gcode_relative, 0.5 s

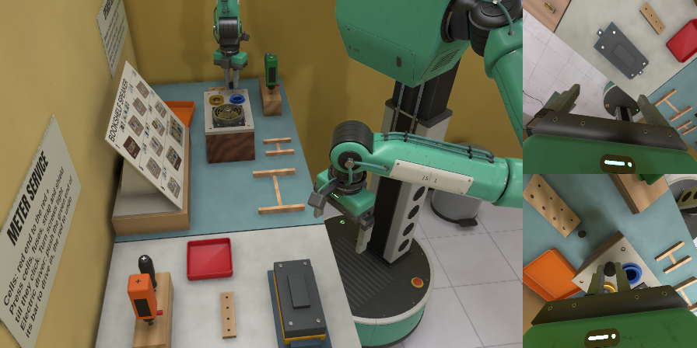R 266 -519 171, 0 0 -100, -48 87 0, 20. L 550 291 291, 0 0 -100, 0 -100 0, 110. Base. Camera 1039 686 963, -45 -61 -65, -80 61 -1

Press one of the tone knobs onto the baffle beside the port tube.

T1 G91 G1 X0.3 Y-0.7 Z-4.5 A0.3 B0.3 C0.3 S0.0
T2 G91 G1 X-0.3 Y-0.3 Z0.2
